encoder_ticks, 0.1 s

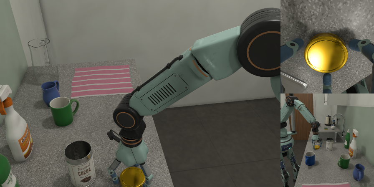R joints -16 32 98 -2 44 144, 488 148 23, 0 0 -100, -58 -81 0, 87, tips 0 -54 147, 43 25 147, -44 26 147. Torso joints 290. Camera 165 543 672, 49 -67 -56, -81 -59 -1
1861,2409,3158,2020,2550,3682,87,0,-54,147,43,25,147,-44,26,147,290

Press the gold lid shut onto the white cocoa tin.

1862,2414,3161,2019,2540,3683,104,0,-59,147,52,30,147,-52,30,146,290
